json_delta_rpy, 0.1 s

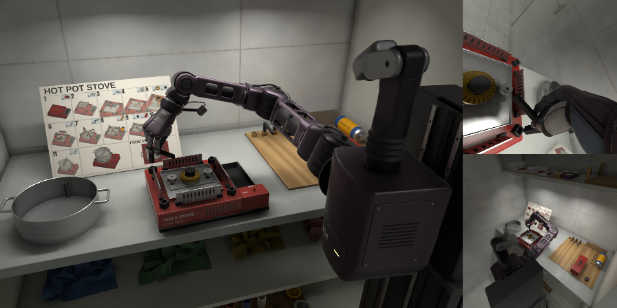R 479 -421 146, 21 -23 -95, 60 80 -6, 1, tips 12 33 104, 20 46 105, 5 47 105, -9 36 47, -18 35 42. Base. Camera 407 556 643, -13 -87 -47, -99 14 1

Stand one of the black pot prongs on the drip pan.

{"arm": {"position": {"x": 0.5, "y": 0.3, "z": 0.0}, "rotation": {"roll": -0.6, "pitch": -0.2, "yaw": -0.4}, "grip": 0.00}}
